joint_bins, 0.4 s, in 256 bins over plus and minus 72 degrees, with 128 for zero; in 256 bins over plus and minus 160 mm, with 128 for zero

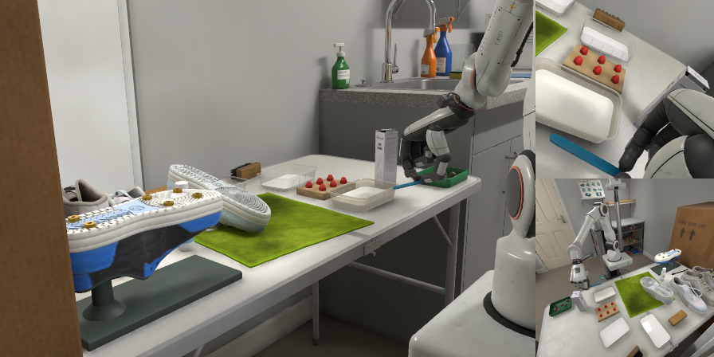R joints 56 8 119 36 41 -86, 442 -366 747, 1 5 -100, 97 -25 0, 0, tips 24 51 155, 26 76 158, 10 63 90, -15 61 80, -31 60 72. Torso joints 282. Base. Camera -112 767 1072, 66 -71 -24, -74 -67 -3

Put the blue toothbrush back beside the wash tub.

127 132 132 140 118 120 0 128 128 128 128 128 128 128 128 128 128 128 128 128 128 128 128 128 128 128
